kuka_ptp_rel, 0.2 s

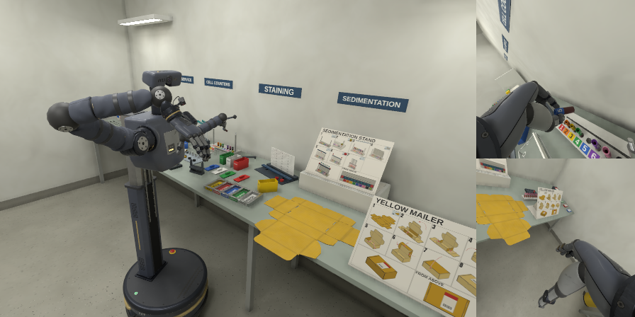R joints 9 120 20 118 109 -69 37, 425 -331 452, 0 0 -100, 100 0 0, 96, tips 15 -12 123, 21 106 124, 4 106 125, -13 107 122, -28 104 102. L joints -40 46 80 81 -1 -75 66, 24 903 213, -9 43 -90, 52 -75 -41, 4, tips 17 -34 125, 15 -60 126, 7 -44 67, -10 -42 59, -21 -41 53. Torso joints 733. Base. Camera 872 -1107 777, -31 88 -36, 94 34 2

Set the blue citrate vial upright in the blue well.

R: PTP_REL {A1 0.11, A2 -0.08, A3 -0.05, A4 0.03, A5 -0.02, A6 -0.06, A7 -0.01}
L: PTP_REL {A1 -2.44, A2 1.65, A3 0.44, A4 -3.78, A5 4.09, A6 4.39, A7 -7.50}
L: GRIP(0.0)
L: SET_thumb({thumb_x -0.6, thumb_y 0.9, thumb_z -0.6})
